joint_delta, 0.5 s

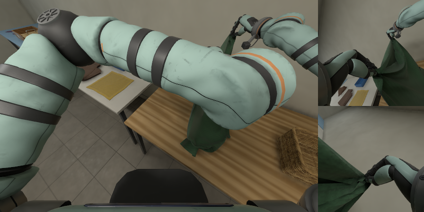R joints 70 74 -50 81 68 -28 26, 685 -351 472, 71 3 -71, 67 29 68, 0, tips 9 32 104, 18 37 104, 4 43 106. L joints 113 16 -66 115 98 -143 170, 366 -141 471, 52 -23 -82, -85 -2 -53, 0, tips 11 -33 105, 18 -41 105, 4 -41 105. Torso joints 324. Base. Head 0 48. Camera 99 -3 648, 63 0 -78, 0 -100 0

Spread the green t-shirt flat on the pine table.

R476553501528536524476500t509536479i497479487m501487492 L535458493467518501523500t506464479i496524486m501512493 B516520505
